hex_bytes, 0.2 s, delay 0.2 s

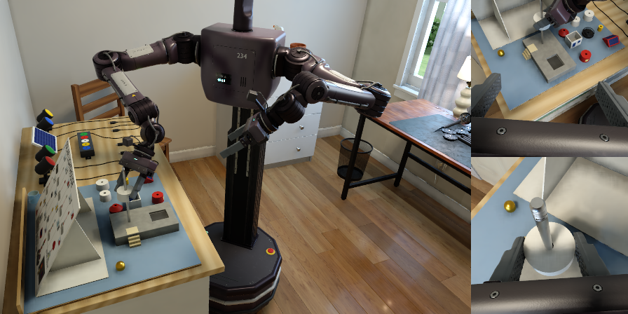R -315 710 986, -34 72 -60, -87 0 48, 54. L 7 514 971, -77 63 10, 17 4 99, 110. Base. Camera 879, 3 50 87, 100 -5 0

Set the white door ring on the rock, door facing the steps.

6FF7FF90E6DE816939989800800800800800800000800800800
